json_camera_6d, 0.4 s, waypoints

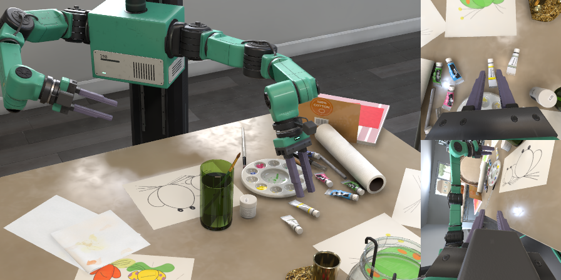R -255 -76 1767, 92 29 26, -35 91 23, 28. L 224 118 1645, 27 95 14, -78 30 -54, 25. Camera 1736, 1 -87 -50
{"right": {"position": [-0.255, -0.076, 1.767], "rotation": [0.172, 0.305, -0.937, -0.353, 0.907, 0.230], "gripper": 0.028}, "left": {"position": [0.224, 0.118, 1.645], "rotation": [0.559, -0.035, -0.828, -0.784, 0.303, -0.542], "gripper": 0.025}}

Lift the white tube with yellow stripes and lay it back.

{"right": {"position": [-0.255, -0.076, 1.767], "rotation": [0.173, 0.305, -0.937, -0.350, 0.908, 0.231], "gripper": 0.028}, "left": {"position": [0.236, 0.162, 1.651], "rotation": [0.567, -0.040, -0.823, -0.777, 0.306, -0.551], "gripper": 0.025}}
